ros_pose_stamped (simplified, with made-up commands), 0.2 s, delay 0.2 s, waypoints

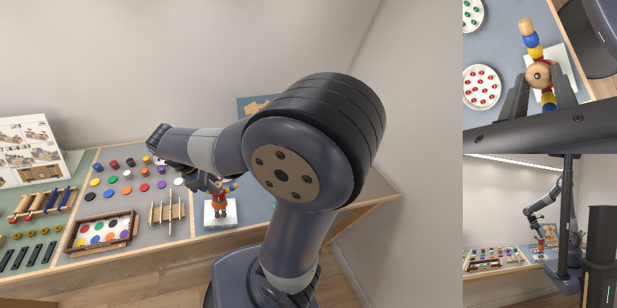R 327 122 213, -7 -46 -89, -99 17 -1, 29. Base. Camera 18 138 700, 66 -14 -74, -21 -98 0
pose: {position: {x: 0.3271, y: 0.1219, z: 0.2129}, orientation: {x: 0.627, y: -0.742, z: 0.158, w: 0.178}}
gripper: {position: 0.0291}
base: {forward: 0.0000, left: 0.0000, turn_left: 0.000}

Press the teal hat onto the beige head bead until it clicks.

pose: {position: {x: 0.3271, y: 0.1219, z: 0.2084}, orientation: {x: 0.627, y: -0.742, z: 0.154, w: 0.180}}
gripper: {position: 0.0371}
base: {forward: 0.0000, left: 0.0001, turn_left: 0.000}
